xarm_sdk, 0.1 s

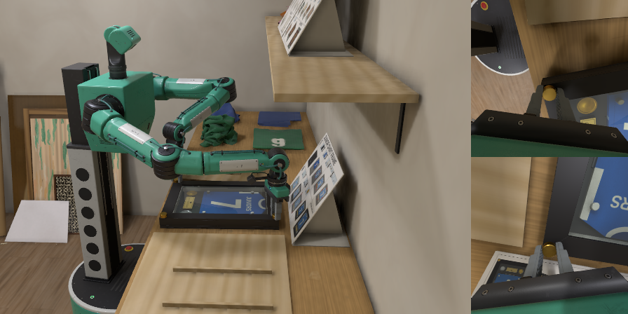R 779 -359 55, 0 0 -100, -50 87 0, 24. L 333 -125 55, 0 1 -100, 97 -22 0, 23. Base. Camera 925 -1792 831, -19 91 -36, 98 20 -1
right.set_servo_cartesian([778.6, -358.9, 55.0, -180.0, -0.2, -150.1])
right.set_gripper_position(183)
left.set_servo_cartesian([333.3, -124.8, 55.4, -179.8, -0.3, 77.1])
left.set_gripper_position(180)
base.move(0.0, 0.0, 0.0)

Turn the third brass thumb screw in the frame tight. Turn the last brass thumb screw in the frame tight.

right.set_servo_cartesian([778.2, -359.1, 54.4, -180.0, -0.2, -152.7])
right.set_gripper_position(0)
left.set_servo_cartesian([333.2, -125.3, 55.6, -179.6, 0.1, 74.9])
left.set_gripper_position(0)
base.move(-0.1, 0.0, 0.0)
